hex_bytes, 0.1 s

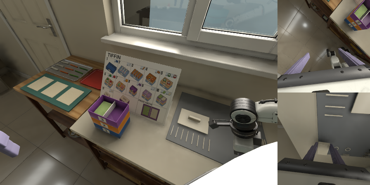R 414 530 171, 39 89 -23, 52 0 86, 52. L -348 288 83, 0 100 0, 91 0 41, 128. Base. Head -24 44. Camera 583, 0 70 72, 100 0 0

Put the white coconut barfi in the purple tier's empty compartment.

8AC7B871084A8368B39B5800800800800800800000800800800800800
